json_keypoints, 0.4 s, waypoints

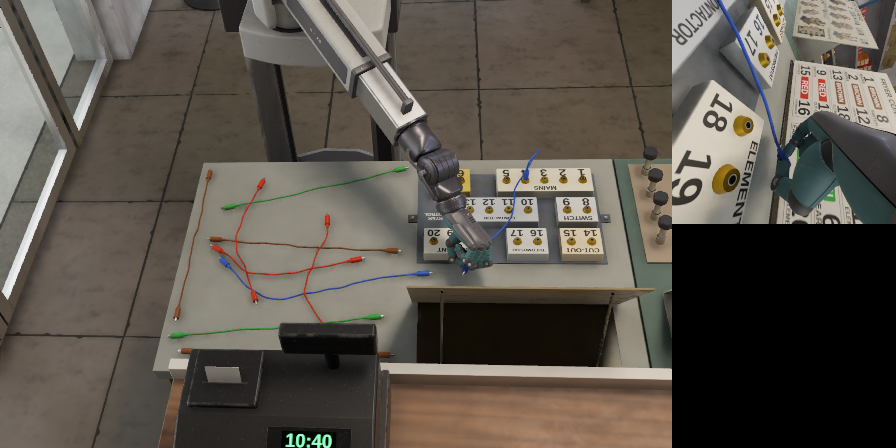R 637 433 30, 50 -22 -84, 42 91 1, 0, tips 17 37 104, 19 59 104, 7 32 71, -8 28 65, -16 31 56. Base. Camera 1724 432 1484, -63 -15 -76, -13 99 -9
{"arm": {"points": [577.2, 458.8, 131.0, 632.5, 423.8, 30.0, 640.8, 442.0, 30.2], "thumb": [17.4, 37.0, 103.9], "index": [19.0, 58.6, 103.6], "middle": [6.7, 31.9, 71.1], "ring": [-7.9, 28.2, 65.4], "little": [-16.5, 31.1, 56.5]}, "base": [0.0, 0.0, 0.000]}

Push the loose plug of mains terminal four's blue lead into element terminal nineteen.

{"arm": {"points": [595.9, 451.5, 189.3, 620.1, 421.5, 75.2, 630.3, 438.7, 74.6], "thumb": [18.5, 42.5, 100.4], "index": [19.5, 54.5, 101.8], "middle": [6.6, 32.3, 69.9], "ring": [-8.0, 28.3, 63.2], "little": [-16.3, 31.4, 56.8]}, "base": [0.1, -0.1, 0.000]}
